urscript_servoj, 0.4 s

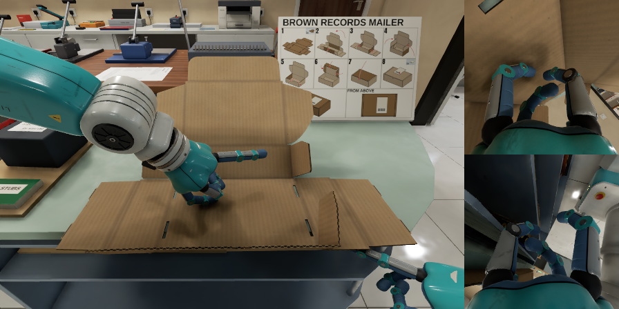R joints 18 61 -69 108 -150 21 105, 329 -237 659, 37 50 -79, -80 60 0, 0, tips 0 -12 120, 39 0 123, 0 -17 87, -95 0 110. L joints 68 36 -94 96 -129 32 115, 451 26 763, 26 -51 -82, 92 38 6, 0, tips 0 12 119, 22 0 120, 0 17 87, -98 0 107. Torso joints 440. Base. Head 1 35. Camera 164 2 1049, 81 2 -58, 3 -100 0
servoj([0.3195, 1.0566, -1.2046, 1.8781, -2.6191, 0.3696, 1.8384]) # right
rq_move(255) # right
set_thumb([0.000, -0.012, 0.120]) # right
set_index([0.039, 0.000, 0.123]) # right
set_middle([0.000, -0.017, 0.087]) # right
set_ring([-0.095, 0.000, 0.110]) # right
servoj([1.1846, 0.6230, -1.6432, 1.6808, -2.2569, 0.5567, 1.9989]) # left
rq_move(255) # left
set_thumb([0.000, 0.012, 0.119]) # left
set_index([0.022, 0.000, 0.120]) # left
set_middle([0.000, 0.017, 0.087]) # left
set_ring([-0.098, 0.000, 0.107]) # left
set_torso([0.440])
set_base([0.000, 0.000, 0.0000])
set_head([0.0251, 0.6190])

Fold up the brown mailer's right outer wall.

servoj([0.2749, 1.0792, -1.0623, 2.0675, -2.5806, 0.6730, 1.9090]) # right
set_thumb([0.000, -0.013, 0.120]) # right
set_middle([0.000, -0.016, 0.087]) # right
set_ring([-0.097, 0.000, 0.107]) # right
servoj([1.1704, 0.6199, -1.6447, 1.6684, -2.2681, 0.5437, 1.9979]) # left
rq_move(254) # left
set_thumb([0.000, 0.013, 0.120]) # left
set_index([0.035, 0.000, 0.123]) # left
set_middle([0.000, 0.016, 0.088]) # left
set_ring([-0.098, 0.000, 0.106]) # left
